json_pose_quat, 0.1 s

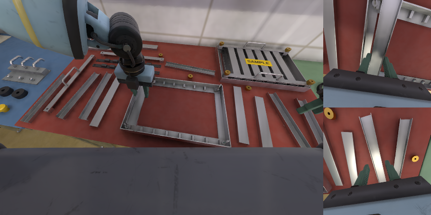R 370 -522 86, 1 0 -100, -2 -100 0, 45. L 449 79 81, 0 0 -100, -17 -98 0, 35. Base. Head 0 60. Camera 190 -2 419, 50 0 -87, 0 -100 0
{"right": {"position": [0.370, -0.522, 0.086], "rotation": [0.001, -1.000, 0.009, -0.004], "gripper": 0.045}, "left": {"position": [0.449, 0.079, 0.081], "rotation": [0.000, 0.996, -0.087, 0.001], "gripper": 0.035}, "base": [0.000, 0.000, 0.000], "head": [-0.002, 1.048]}

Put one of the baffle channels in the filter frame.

{"right": {"position": [0.368, -0.520, 0.087], "rotation": [0.000, -1.000, 0.009, -0.004]}, "left": {"position": [0.448, 0.080, 0.081], "rotation": [0.002, 0.996, -0.087, 0.002], "gripper": 0.027}, "base": [-0.001, 0.001, 0.002], "head": [-0.002, 1.046]}
